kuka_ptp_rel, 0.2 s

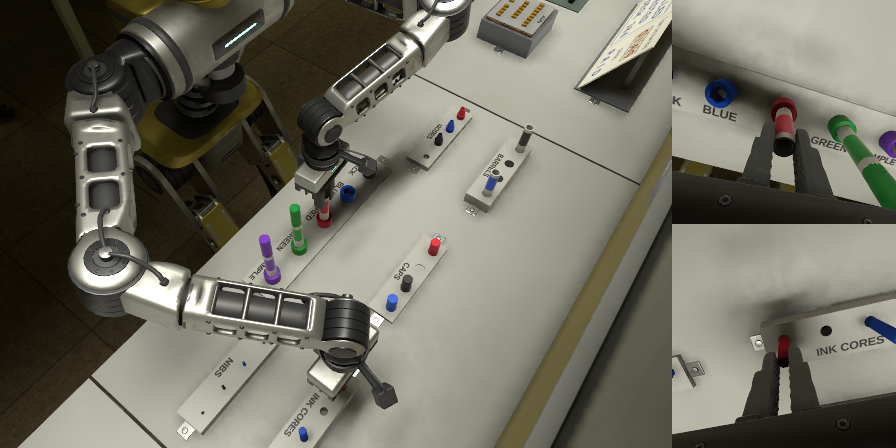R joints 87 43 -100 75 -89 78 -148, 530 -279 88, 0 0 -100, -1 -100 0, 11. L joints 92 9 -106 114 -95 75 -71, 295 -23 91, 0 0 -100, 7 -100 0, 18. Torso joints 366. Base. Camera 667 -479 906, -33 43 -84, 80 60 0

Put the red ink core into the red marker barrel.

R: GRIP(8.5)
L: PTP_REL {A1 0.13, A2 0.07, A3 0.13, A4 0.09, A5 0.15, A6 0.09, A7 -0.01}
L: GRIP(15.6)
